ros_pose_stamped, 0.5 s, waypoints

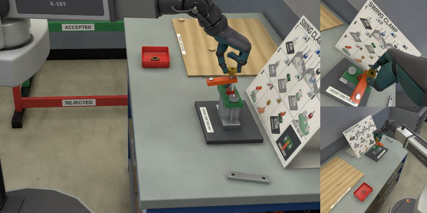R 717 -79 1040, 1 -1 -100, 99 16 1, 6, tips 15 27 122, 16 63 122, 7 33 70, -8 29 64, -17 31 56. Camera 589 -1377 1661, -5 86 -50, 100 7 3
pose: {position: {x: 0.7174, y: -0.0787, z: 1.0397}, orientation: {x: 0.647, y: 0.762, z: -0.001, w: 0.007}}
gripper: {position: 0.0058}
thumb: {thumb_x: 0.0154, thumb_y: 0.0271, thumb_z: 0.1219}
index: {index_x: 0.0161, index_y: 0.0633, index_z: 0.1224}
middle: {middle_x: 0.0069, middle_y: 0.0325, middle_z: 0.0703}
ring: {ring_x: -0.0081, ring_y: 0.0287, ring_z: 0.0640}
little: {little_x: -0.0170, little_y: 0.0310, little_z: 0.0563}

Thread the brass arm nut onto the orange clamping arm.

pose: {position: {x: 0.7168, y: -0.0782, z: 1.0318}, orientation: {x: 0.723, y: 0.690, z: -0.003, w: 0.013}}
gripper: {position: 0.0000}
thumb: {thumb_x: 0.0173, thumb_y: 0.0424, thumb_z: 0.1173}
index: {index_x: 0.0175, index_y: 0.0503, index_z: 0.1195}
middle: {middle_x: 0.0069, middle_y: 0.0325, middle_z: 0.0702}
ring: {ring_x: -0.0086, ring_y: 0.0290, ring_z: 0.0625}
little: {little_x: -0.0164, little_y: 0.0311, little_z: 0.0572}
